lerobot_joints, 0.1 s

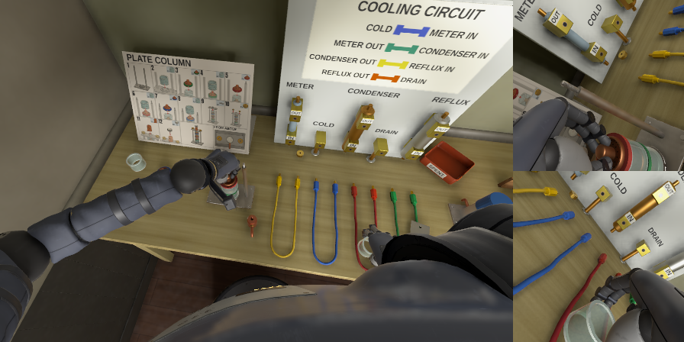R joints -44 63 -41 114 -57 -65 117, 183 -391 29, 18 -25 -95, 95 -22 24, 52, tips 15 10 125, 24 76 126, 6 77 126, -10 40 66, -21 39 60. L joints 45 26 -80 103 22 -54 26, 470 -24 132, 18 6 -98, -59 81 -6, 9, tips 15 -35 124, 24 -59 125, 7 -59 124, -10 -43 55, -22 -42 50. Torso joints 859. Base. Head -15 60. Camera 115 -18 754, 49 -13 -86, -27 -96 0
{"right_j1.pos": -44.1, "right_j2.pos": 63.4, "right_j3.pos": -40.6, "right_j4.pos": 114.0, "right_j5.pos": -57.4, "right_j6.pos": -64.8, "right_j7.pos": 116.8, "right_grip.pos": 54, "right_thumb_x.pos": 14.6, "right_thumb_y.pos": 9.7, "right_thumb_z.pos": 124.6, "right_index_x.pos": 23.9, "right_index_y.pos": 76.2, "right_index_z.pos": 125.8, "right_middle_x.pos": 6.4, "right_middle_y.pos": 76.9, "right_middle_z.pos": 125.6, "right_ring_x.pos": -9.8, "right_ring_y.pos": 40.1, "right_ring_z.pos": 65.6, "right_little_x.pos": -21.1, "right_little_y.pos": 38.9, "right_little_z.pos": 59.5, "left_j1.pos": 44.9, "left_j2.pos": 25.8, "left_j3.pos": -80.3, "left_j4.pos": 103.0, "left_j5.pos": 22.1, "left_j6.pos": -54.3, "left_j7.pos": 26.2, "left_grip.pos": 10, "left_thumb_x.pos": 14.6, "left_thumb_y.pos": -34.9, "left_thumb_z.pos": 123.7, "left_index_x.pos": 23.9, "left_index_y.pos": -59.1, "left_index_z.pos": 124.8, "left_middle_x.pos": 6.8, "left_middle_y.pos": -59.1, "left_middle_z.pos": 124.3, "left_ring_x.pos": -9.8, "left_ring_y.pos": -43.3, "left_ring_z.pos": 55.4, "left_little_x.pos": -22.2, "left_little_y.pos": -41.9, "left_little_z.pos": 50.4, "t1.pos": 858.6, "forward.pos": 0.0, "left.pos": 0.0, "turn_left.pos": 0.0, "pan.pos": -15.4, "tilt.pos": 59.6}

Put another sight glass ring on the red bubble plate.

{"right_j1.pos": -44.8, "right_j2.pos": 64.3, "right_j3.pos": -40.2, "right_j4.pos": 115.3, "right_j5.pos": -57.0, "right_j6.pos": -65.5, "right_j7.pos": 116.7, "right_grip.pos": 36, "right_thumb_x.pos": 15.7, "right_thumb_y.pos": 28.8, "right_thumb_z.pos": 122.6, "right_index_x.pos": 22.9, "right_index_y.pos": 69.5, "right_index_z.pos": 124.7, "right_middle_x.pos": 6.4, "right_middle_y.pos": 68.4, "right_middle_z.pos": 123.6, "right_ring_x.pos": -9.8, "right_ring_y.pos": 40.1, "right_ring_z.pos": 62.7, "right_little_x.pos": -20.6, "right_little_y.pos": 38.9, "right_little_z.pos": 56.5, "left_j1.pos": 44.9, "left_j2.pos": 25.9, "left_j3.pos": -80.3, "left_j4.pos": 103.0, "left_j5.pos": 22.1, "left_j6.pos": -54.3, "left_j7.pos": 26.2, "left_grip.pos": 0, "left_thumb_x.pos": 16.1, "left_thumb_y.pos": -48.6, "left_thumb_z.pos": 118.8, "left_index_x.pos": 22.2, "left_index_y.pos": -52.4, "left_index_z.pos": 122.3, "left_middle_x.pos": 6.3, "left_middle_y.pos": -52.3, "left_middle_z.pos": 121.4, "left_ring_x.pos": -10.0, "left_ring_y.pos": -42.6, "left_ring_z.pos": 55.9, "left_little_x.pos": -21.9, "left_little_y.pos": -41.9, "left_little_z.pos": 50.4, "t1.pos": 858.7, "forward.pos": 0.0, "left.pos": 0.0, "turn_left.pos": 0.0, "pan.pos": -15.5, "tilt.pos": 59.5}
